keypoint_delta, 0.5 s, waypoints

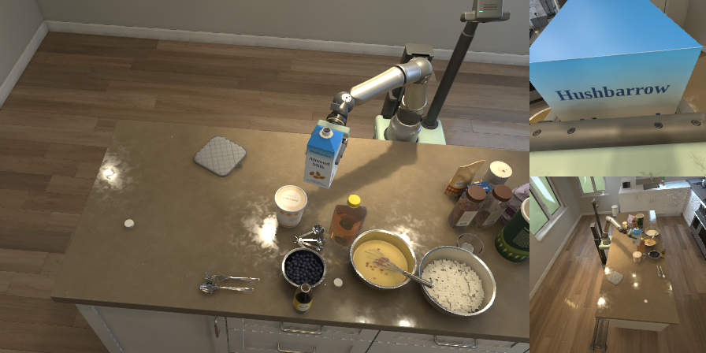R 228 1165 1008, -37 26 -89, -92 4 39, 92. Base. Camera 2459, 2 79 62, 100 -3 0

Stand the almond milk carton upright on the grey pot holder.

R380551598450504506477495533 B500500500
